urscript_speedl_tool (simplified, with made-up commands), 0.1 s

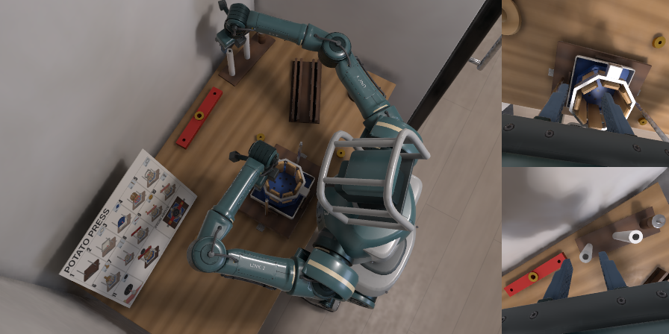R -110 1411 944, -19 97 18, 75 2 66, 42. L -2 1417 470, 0 100 0, 50 0 87, 52. Base. Camera 1607, -3 94 34, 100 3 0

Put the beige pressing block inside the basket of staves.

right: speedl(in_tool([0.000, 0.000, 0.000, 0.00, 0.00, 0.00]), a=5)
right: rq_move(158)
left: speedl(in_tool([0.174, -0.162, 0.061, 0.00, 0.00, 0.00]), a=5)
left: rq_move(134)
set_base([0.000, 0.000, 0.00])
